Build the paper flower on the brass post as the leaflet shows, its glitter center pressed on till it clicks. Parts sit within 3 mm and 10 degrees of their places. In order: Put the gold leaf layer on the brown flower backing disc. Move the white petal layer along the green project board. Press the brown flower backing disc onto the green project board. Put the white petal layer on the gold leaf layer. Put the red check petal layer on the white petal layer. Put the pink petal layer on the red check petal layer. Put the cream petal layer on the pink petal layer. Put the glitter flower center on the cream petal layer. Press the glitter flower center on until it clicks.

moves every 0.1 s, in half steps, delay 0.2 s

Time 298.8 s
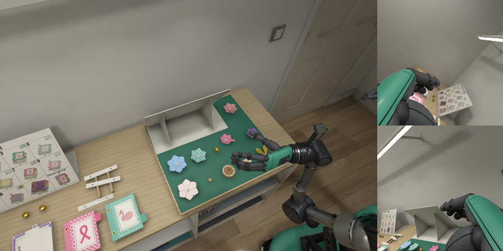C554 R678656382413533464452459578096t515488623i521606624m504606625r487607622l472604602e770717342 L542642337418514556557516580096t515512623i521394624m504394625r487393622l472396602e608722311

hold
B500503501
B501509503
B503519506
B504528509
B504537511
B505545514
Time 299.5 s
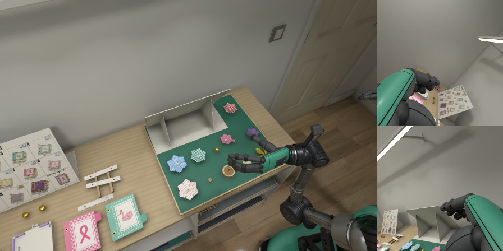C554 R671656381413533463451459577096t515488623i521606624m504606625r487607622l472604602e761717343 L535641334417514554556516581096t515512623i521394624m504394625r487393622l472396602e600722309

B506553516
B507558518
B507563519
B508566521
B508568521
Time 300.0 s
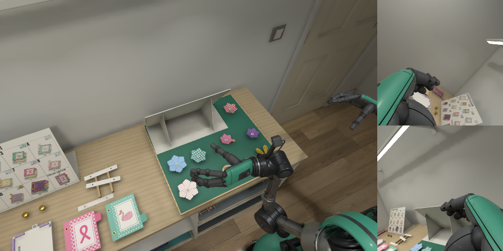C554 R636656376416533458447459574096t515488623i521606624m504606625r487607622l472604602e729717343 L503642321414514549551516584096t515512623i521394624m504394625r487393622l472396602e570722299

B508568521
B507567521
B507564520
B507560519
B506555517
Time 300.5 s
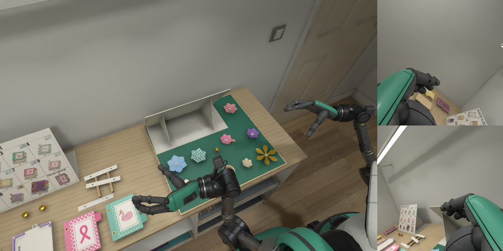C554 R593656367419533451441459569096t515488623i521606624m504606625r487607622l472604602e689717341 L465642301411515543545516588096t515512623i521394624m504394625r487393622l472396602e534722286

B506548515
B505540513
B504532510
L507496502 B503523507
B502513504
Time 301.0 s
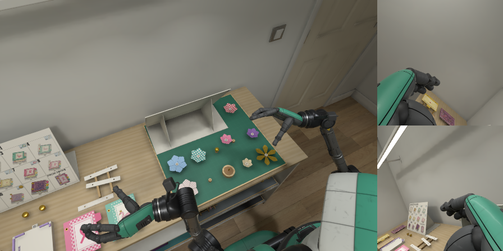C554 R564656359422534447437459566096t515488623i521606624m504606625r487607622l472604602e662717338 L440642287409515538540516590096t515512623i521394624m504394625r487393622l472396602e510722274

hold
hold
hold
hold
hold
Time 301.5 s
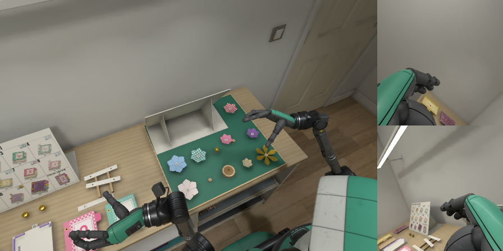C554 R561656358422533447437459566096t515488623i521606624m504606625r487607622l472604602e658717338 L438641285408514537539516590096t515512623i521394624m504394625r487393622l472396602e506722273

hold
hold
hold
Rm500499500
Ri498500500m500488501r500494501l500499500
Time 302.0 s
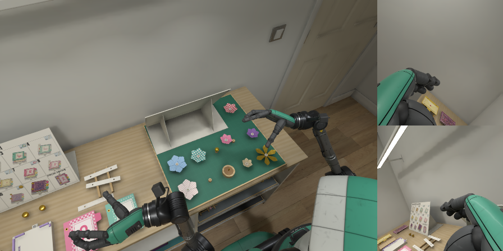C554 R561656358422533447437459566096t515488623i521606624m504606625r487607622l472604602e658717338 L437642285408514537539516590096t515512623i521394624m504394625r487393622l472396602e506722273

Ri496500500m500457488r500467498l502482507
Ri495500500m502442464r502439474l505451500
Rm502457455r502445453l507438474
Ri498500500m502481466r504470452l505457455
Rr502495472l503486462
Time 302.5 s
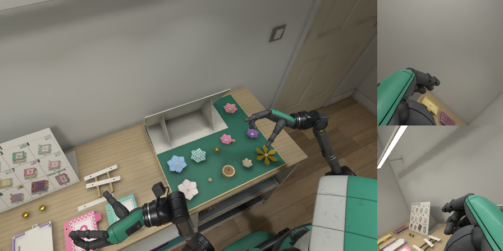C554 R561656358422533447437459566073t515488623i516605624m505548593r489546597l475554601e658717338 L437642285408514537539516590096t515512623i521394624m504394625r487393622l472396602e506722273

Rm500498493r500499489l501500480
Rm500499495r500500495
R503504500500500497500t500501500i500499500l501500496
R508512504502504493500t500507502i500493502m500500498r500500497
R517528510503508488500t500501500i500499500r500500499
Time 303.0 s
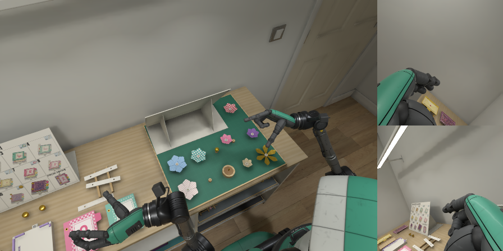C554 R561657358422534447437459566071t515488623i515605624m506543575r490540567l479539560e658717338 L437642285408514537539516590096t515512623i521394624m504394625r487393622l472396602e506722273

R526546515504510479500t500505501i500496501
R534560519507514470500t500509502i500491502
R538568521508516467500t500503501i500496501m500500501
R540570523509516466500t500504500i500495500
R538570524509516466500t500501499e548484487
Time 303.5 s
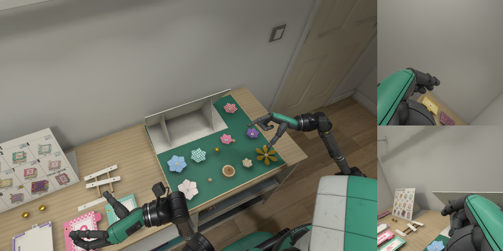C554 R568670362426552457437469571057t515497625i516595626m506543574r490540566l479539559e670714335 L437642285408514537539516590096t515512623i521394624m504394625r487393622l472396602e506722273

R538570524508518464500e543482488
R537570522508518464500t500503500i500498500e540480487
R537570522509516466500t500502500e539478488
R536572521509516466500t500510501i500490501m500500498r500500499l500500499e534480489
R537572522508516464500t499500500i499500500m500500499r500500501l500499500
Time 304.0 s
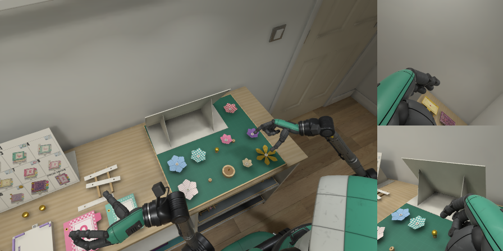C554 R578690369440575472441482578053t515500625i516592626m506543575r490540566l479539559e681710332 L437642285408514537539516590096t515512623i521394624m504394625r487393622l472396602e506721273

R535570524508518464500t500502500i500498500r500501500
R535572524508518464500t500509500i500492500m500500498r500501498l500500498
R534572522509516466500t500498500i500502500m500500501r499500500l500501500
R534570522509516466500t500497499i500505499r500500501l500500501e509492498
R533570520508516467500e500498500
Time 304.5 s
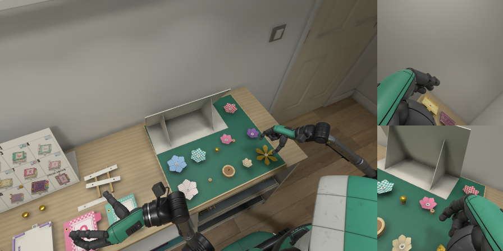C554 R588709375464592486449493586041t515508625i515584626m506543573r490541565l479539558e688704330 L437642285408514537539516590096t515512623i521394624m504394625r487393622l472396602e506722273

R528560517507514472500i500502499e498500501
R520542513506510478500
R510524507505506486500
R505508504
hold
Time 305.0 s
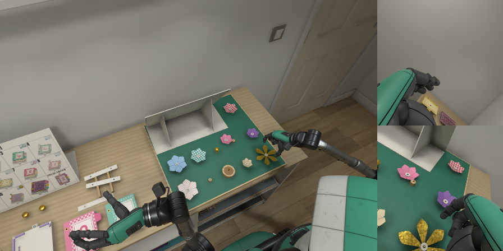C554 R595723380483598494458499591050t515502624i515591625m506543574r490541566l478539560e688704330 L437642285408514537539516590096t515512623i521394624m504394625r487393622l472396602e506722273

hold
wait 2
R499508498
R498522497
R496538495
R496550495501498502500
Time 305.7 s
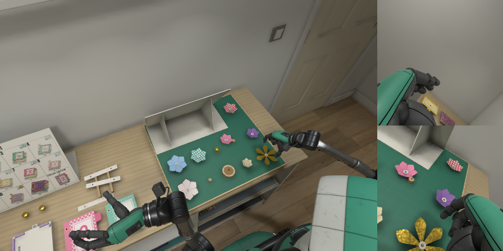C554 R595724380484598494458498591050t515502624i515591625m506543574r490541566l478539560e689704330 L437642285408514537539516590096t515512623i521394624m504394625r487393622l472396602e506722273

R496550495
R498542497e501514484
R499530498e498514487
R499524498t500504500i500496500
R500516500t500510500i500490500
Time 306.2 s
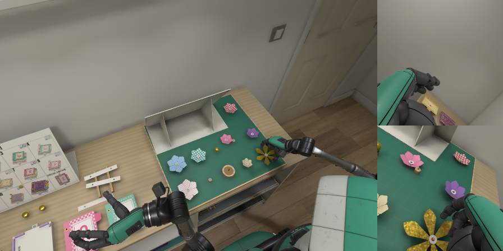C554 R594736379483598494457498590050t515502624i515591625m506543574r490541566l478539560e689707326 L437642285408514537539516590096t515512623i521394624m504394625r487393622l472396602e506722273

R500510500t500513500i500487500
R500504500t500512500i500488500
Rt500502500i500497500m500500499r500500499l500500499
Rt500501500i500498500m500500498r500500498l500501498
Rt500501500i500498500m500500497r500500497
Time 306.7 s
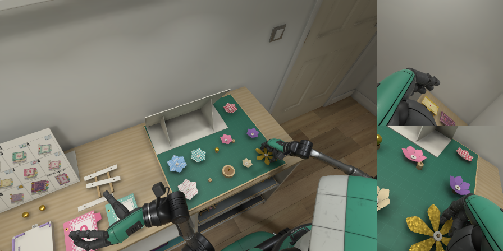C554 R594739379483598494457498590031t515515624i515578625m506543574r490541566l478539560e689708325 L437642285408514537539516590096t515512623i521394624m504394625r487393622l472396602e506722273

Rl501501498
Rt500503500i500497500m500500498
Rr500500499
Rt500503500
Rt500503500i500497500
hold
R500498500
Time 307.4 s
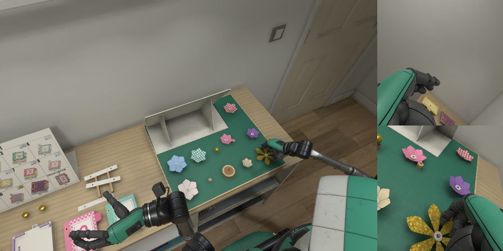C554 R594739379483598494457498590030t515515624i515576625m506543571r490541563l479540557e689708325 L437642285408514537539516590096t515512623i521394624m504394625r487393622l472396602e506722273

R500490500
R500482500
R500480500t500504500i500497500
R496480498
R481476492
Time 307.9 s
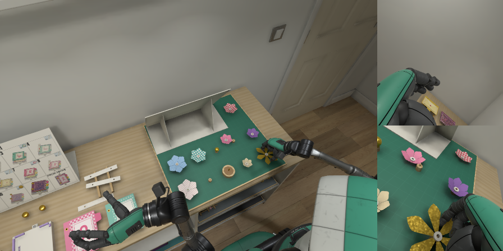C554 R594736379483598495457498590029t515516624i515576626m506543571r490541563l479540557e689707326 L437642285408514537539516590096t515512623i521394624m504394625r487393622l472396602e506722273

R462472483500500497500
R442472476501500494500t500504499i500496499
R426476468502502493500e420538533
R417480463e406538531
R416484461502500496500
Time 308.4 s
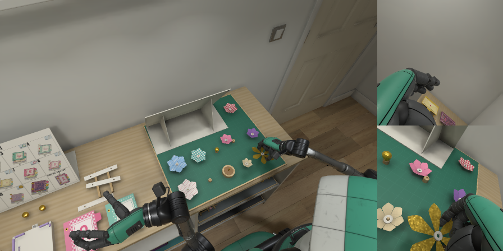C554 R583730374486599495458498591026t515518624i515575625m506543570r490541563l479540557e678712332 L437642285408514537539516590096t515512623i521394624m504394625r487393622l472396602e506721273

R417486463502500493500e414506539
R422486466e424486545
R441490475502502496500e447476540
R462494483e470476530
R484496492e488484517
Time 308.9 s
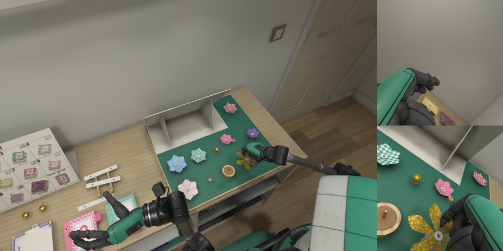C554 R564727366490599497459499591026t515518624i515575625m506543570r490541563l479540557e657713342 L437642285408515537539516590096t515512623i521394624m504394625r487393622l472396602e506721273

hold
hold
R500498500
hold
hold
hold
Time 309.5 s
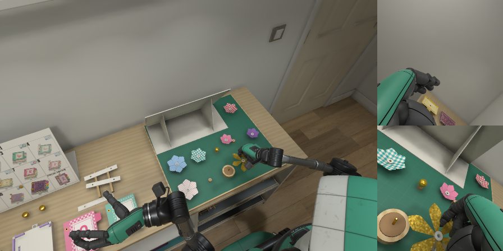C554 R562727365490599497459499591026t515518624i515575625m506543570r490541563l479540557e655711344 L437642285408514537539516590096t515512623i521394624m504394625r487393622l472396602e506722273

hold
R499500498
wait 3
R492498496
R480500490502500499500e481490512
R462502483502500496500e465476524
R448502477504500495500e453468530
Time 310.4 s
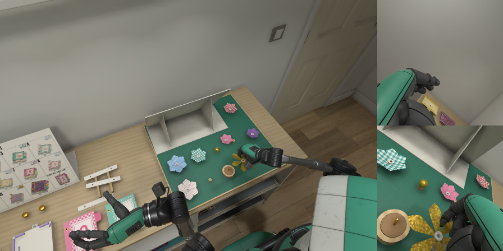C554 R560727364490599497459499591026t515518624i515575625m506543570r490541563l479540557e653710345 L437642285408514537539516590096t515512623i521394624m504394625r487393622l472396602e506722273

R442504473504498495500e444464529
R445506474504498495500e445462527
R460508480e459470518
R476510488502500499500e476482511
R491512494e492490506
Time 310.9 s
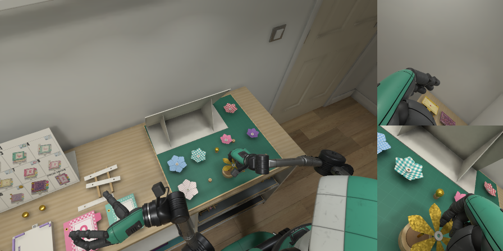C554 R548729359495600499458498591026t515518624i515575625m506543570r490541563l479540557e641702352 L437642285408514537539516590096t515512623i521394624m504394625r487393622l472396602e506721273

R496514498e501490504
R500516500e505490504
R500514500e506490505
R500512500e505490506
R500508500e502490506
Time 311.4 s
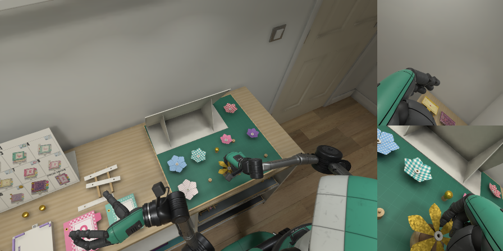C554 R546732358495600500459498591026t515518624i515575625m506543570r490541563l479540557e640699353 L437642285408514537539516590096t515512623i521394624m504394625r487393622l472396602e507721273

R501504502e502492503
hold
hold
hold
Rt500502500
